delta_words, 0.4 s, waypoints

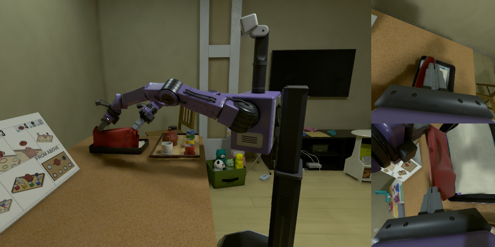R -275 269 1092, -56 62 -55, 4 68 73, 2. L -464 272 1100, -66 72 21, 4 -24 97, 2. Base. Camera 410, 0 22 98, 100 1 0

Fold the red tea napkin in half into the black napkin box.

R right 3 down 18 away 18 ccw 1 open 1 L right 2 down 18 away 17 ccw 1 tipleft 1 open 1 B500500500
